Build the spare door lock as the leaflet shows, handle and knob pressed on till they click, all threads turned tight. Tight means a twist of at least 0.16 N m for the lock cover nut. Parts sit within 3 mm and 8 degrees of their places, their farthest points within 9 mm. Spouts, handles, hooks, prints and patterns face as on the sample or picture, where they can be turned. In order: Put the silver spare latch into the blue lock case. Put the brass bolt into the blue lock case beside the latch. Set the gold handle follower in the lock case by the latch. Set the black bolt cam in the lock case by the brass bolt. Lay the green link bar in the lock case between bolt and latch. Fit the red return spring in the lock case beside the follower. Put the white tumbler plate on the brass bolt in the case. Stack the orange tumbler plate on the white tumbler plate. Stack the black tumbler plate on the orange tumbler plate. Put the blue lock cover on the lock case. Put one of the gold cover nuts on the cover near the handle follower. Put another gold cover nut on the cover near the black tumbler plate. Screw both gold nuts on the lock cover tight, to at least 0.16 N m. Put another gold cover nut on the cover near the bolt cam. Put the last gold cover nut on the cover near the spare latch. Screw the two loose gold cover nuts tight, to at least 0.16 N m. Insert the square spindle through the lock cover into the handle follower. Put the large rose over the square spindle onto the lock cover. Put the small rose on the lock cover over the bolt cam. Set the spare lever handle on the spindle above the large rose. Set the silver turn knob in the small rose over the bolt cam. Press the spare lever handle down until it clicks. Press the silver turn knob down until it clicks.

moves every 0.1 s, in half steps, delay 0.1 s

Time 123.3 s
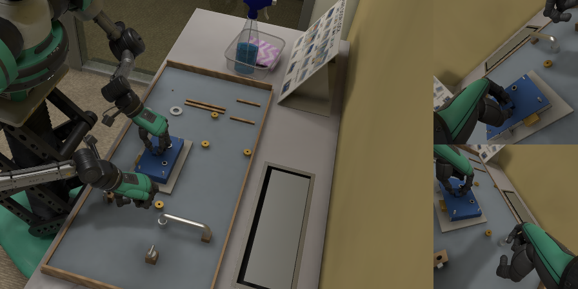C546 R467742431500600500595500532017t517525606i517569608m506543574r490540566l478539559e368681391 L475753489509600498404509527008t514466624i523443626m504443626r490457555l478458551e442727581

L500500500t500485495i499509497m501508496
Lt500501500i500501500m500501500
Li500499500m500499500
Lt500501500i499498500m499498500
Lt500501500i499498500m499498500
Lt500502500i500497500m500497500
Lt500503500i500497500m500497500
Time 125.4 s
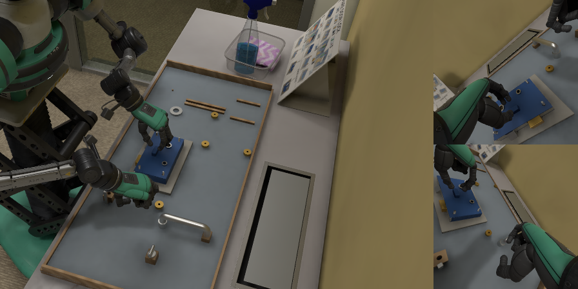C546 R467742431500600500595500532017t517525606i517569608m506543574r490540566l478539559e368681391 L475747489509600498404509528018t515469624i524437625m506437625r490460563l478460556e445725579

L505500507500502500500t500507500i500493500m500493500r500500502
L513500519t500513500i500488500m500488500r500500502l500500501
L531502538501504502500t500517500i500484500m500484500
L550504561501508502500i500488500m500488500
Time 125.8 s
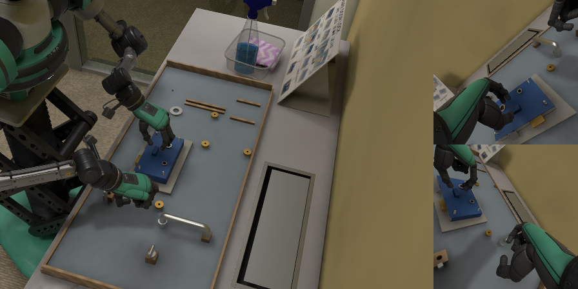C546 R467742431500600500595500532017t517525606i517569608m506543574r490540566l478539559e368681391 L476747490509600498404509528025t515473624i524433625m506433625r490460565l479461559e445725581

L564504577501510502500
L569504583501512504500
L570506585501512504500e499454585
L570506587501510504500e498448582
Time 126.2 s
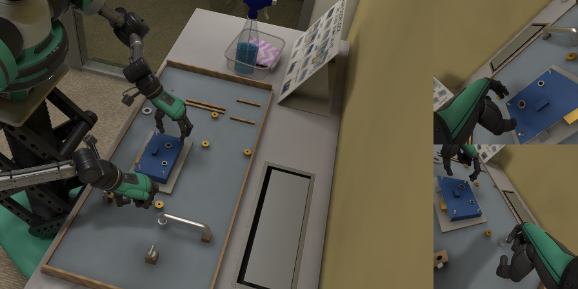C546 R467742431500600500595500532017t517525606i517569608m506543574r490540566l478539559e368681391 L489748505506600499407507535054t515487624i524419625m506418625r490460566l479461559e445719597

L572506586499510504500
L571504585499510504500
L570508585501510502500
L569508583503510501500
